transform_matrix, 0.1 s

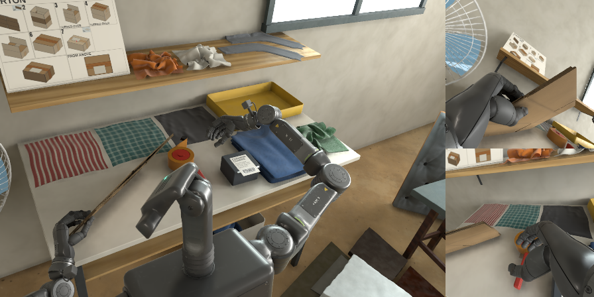R 562 -351 1022, 1 71 -71, 100 -1 0, 41, tips 15 19 125, 21 75 125, 4 75 125, -12 75 122, -28 78 109. L 471 131 940, 47 -88 -1, -74 -39 -55, 3, tips 16 -36 124, 22 -53 126, 5 -53 125, -12 -53 121, -27 -52 109. Base. Camera -346 271 1805, 65 -48 -60, -53 -84 10
right matrix: 0.008 1.000 0.007 0.562 0.708 -0.011 0.706 -0.351 0.706 -0.001 -0.708 1.022; gripper: 0.041; thumb: 0.015 0.019 0.125; index: 0.021 0.075 0.125; middle: 0.004 0.075 0.125; ring: -0.012 0.075 0.122; little: -0.028 0.078 0.109
left matrix: -0.485 -0.736 0.472 0.471 -0.265 -0.390 -0.882 0.131 0.833 -0.553 -0.006 0.940; gripper: 0.003; thumb: 0.016 -0.036 0.124; index: 0.022 -0.053 0.126; middle: 0.005 -0.053 0.125; ring: -0.012 -0.053 0.121; little: -0.027 -0.052 0.109
base: 0.000 0.000 0.000

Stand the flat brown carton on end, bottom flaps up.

right middle: 0.004 0.076 0.125; little: -0.027 0.078 0.109
left matrix: -0.427 -0.793 0.434 0.484 -0.206 -0.381 -0.901 0.136 0.880 -0.474 -0.001 0.945; gripper: 0.000; thumb: 0.020 -0.073 0.104; index: 0.019 -0.031 0.115; middle: 0.005 -0.043 0.119; ring: -0.012 -0.048 0.119; little: -0.027 -0.050 0.108
